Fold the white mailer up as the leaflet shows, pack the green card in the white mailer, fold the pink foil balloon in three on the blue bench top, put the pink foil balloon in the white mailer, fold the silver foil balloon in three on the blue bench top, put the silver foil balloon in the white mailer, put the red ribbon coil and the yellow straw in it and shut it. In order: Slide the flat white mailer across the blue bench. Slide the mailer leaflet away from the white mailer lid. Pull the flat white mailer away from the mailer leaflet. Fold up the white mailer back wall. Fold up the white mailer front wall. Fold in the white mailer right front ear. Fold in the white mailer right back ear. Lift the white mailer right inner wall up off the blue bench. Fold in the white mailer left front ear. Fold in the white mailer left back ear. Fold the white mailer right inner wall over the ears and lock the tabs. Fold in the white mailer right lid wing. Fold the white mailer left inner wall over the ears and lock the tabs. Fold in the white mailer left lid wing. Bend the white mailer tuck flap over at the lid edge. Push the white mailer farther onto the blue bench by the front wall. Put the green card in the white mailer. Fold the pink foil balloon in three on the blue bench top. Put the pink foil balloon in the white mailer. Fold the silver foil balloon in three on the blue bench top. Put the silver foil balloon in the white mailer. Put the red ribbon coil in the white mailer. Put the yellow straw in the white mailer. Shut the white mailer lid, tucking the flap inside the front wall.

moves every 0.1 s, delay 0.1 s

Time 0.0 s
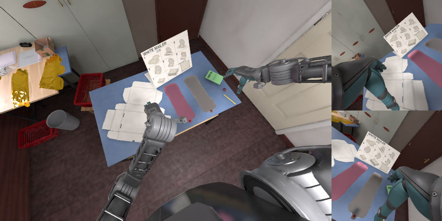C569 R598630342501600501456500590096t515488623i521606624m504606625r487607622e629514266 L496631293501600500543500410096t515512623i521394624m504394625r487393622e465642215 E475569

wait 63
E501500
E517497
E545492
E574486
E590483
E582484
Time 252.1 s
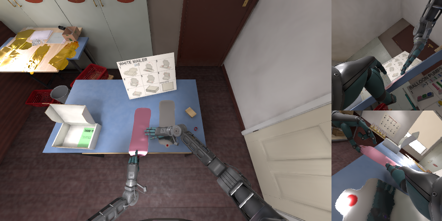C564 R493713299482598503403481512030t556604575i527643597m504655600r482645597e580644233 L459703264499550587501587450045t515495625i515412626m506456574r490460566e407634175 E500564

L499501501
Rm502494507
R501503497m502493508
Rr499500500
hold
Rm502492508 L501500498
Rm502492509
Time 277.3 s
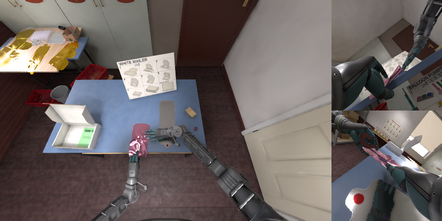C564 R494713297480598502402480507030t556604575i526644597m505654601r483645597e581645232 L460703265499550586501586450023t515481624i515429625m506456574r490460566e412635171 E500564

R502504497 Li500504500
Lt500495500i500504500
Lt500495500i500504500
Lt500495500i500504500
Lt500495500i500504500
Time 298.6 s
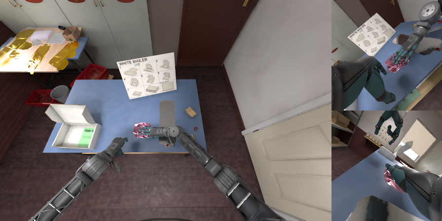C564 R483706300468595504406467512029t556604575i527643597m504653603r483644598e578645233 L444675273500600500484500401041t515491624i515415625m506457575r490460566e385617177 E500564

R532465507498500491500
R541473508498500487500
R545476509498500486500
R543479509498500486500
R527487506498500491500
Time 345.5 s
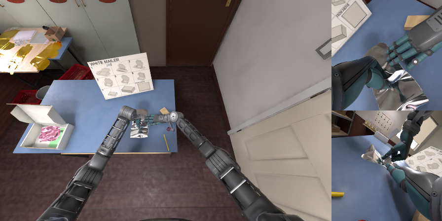C564 R489711324481598504404481519027t556604575i526643597m504650606r482644597e567636251 L457700315502587450502450413000t514461626i517449626m506455564r490458557e422641234 E500564

R502472493500499500500m500503497
R507479479501498504500m500506494
R511490463501496508500m500506493
R513497453501495510500
R505499452501496509500
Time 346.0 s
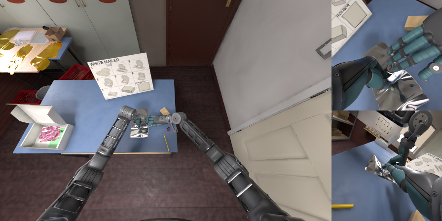C564 R491701316477597504404476516028t556604575i526643597m505651604r482644597e578640244 L457700315502587451502451413000t514461626i517449626m506455564r490458557e422641234 E500564

R492501454501498506500
R475503464
R462506477
R462510489
R474518495
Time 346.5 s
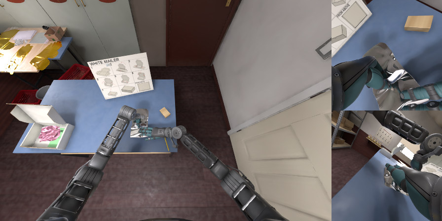C564 R483702295468595504406468512029t556604575i526643597m505653602r482644597e582645231 L457700315502587451502451413000t514461626i517449626m506455564r490458557e422641234 E500564

R487525497
R494526497
R497523497
R499520497
R500515494
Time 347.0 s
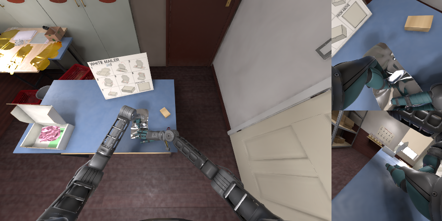C564 R475713293468595504406468512029t556604575i526643597m505653602r482644597e572646231 L457700315502587451502451413000t514461626i517449626m506455564r490458557e422641234 E500564

R501511490
R501508485
R501507481i501499502
R502506482i501500501m505497505r502499503
R502505488m506496506r503498504
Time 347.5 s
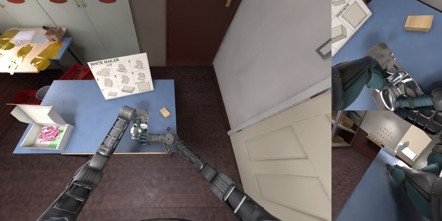C564 R475717289466594505407466513031t556604575i526644595m501656598r480646595e572647227 L457700315502587450502450413000t514462626i517449626m506455564r490458557e422641233 E500564

Ri501498503m506494508r503497505
Rm506495506r503497504
R501505495499498498500i500497503
R501505495i500497503m505494506r503498503
Rm505492508
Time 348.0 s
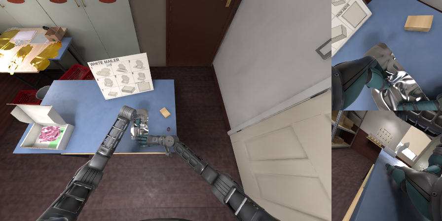C564 R475717287466594505407465513031t556604575i527644596m504656599r481647595e573647226 L457700315502587450502450413000t514462626i517449626m506455564r490458557e422641233 E500564

Rm505492509
Rm505492509
Rm505492509r502497502
Rm505491509 L500501499
Rm505491510r502496503
Rm505490510r501495504
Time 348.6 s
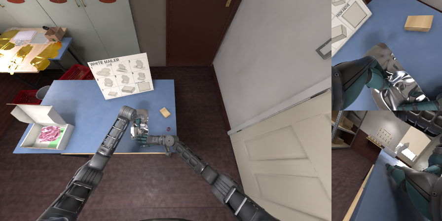C564 R475717287465594505407465513030t556604575i527643597m504655600r483646596e573647226 L457700315502587450502450413000t514462626i517449626m506455564r490458557e422641234 E500564

hold
Rm505490510r500495505
Rr500496504 Lt501488497i501508497m500500501r500500501
Rm505490510r500497505 L500501498t501499499i500498500m500501504r500501504
Lt501510499i499486501m500500506r500503507
Ri500500501r499496505 Lt501514499i498483500m500500506r500502507
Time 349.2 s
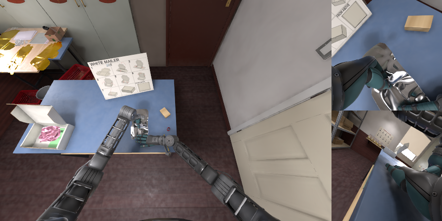C564 R475717287465593505407464513030t556604575i527643598m504654601r484644597e573647226 L457700315502587450502450413000t514461626i516448626m506455566r490458558e422641233 E500564

Rm505490511 Lt501514498i498481499m500500506r500501505
Rm504490511 Lt500508499i498480500m500501504
Ri500499500 Li498480501
Ri500497503r499496505 Li498480502
Ri500498502m504489510 Li498480502
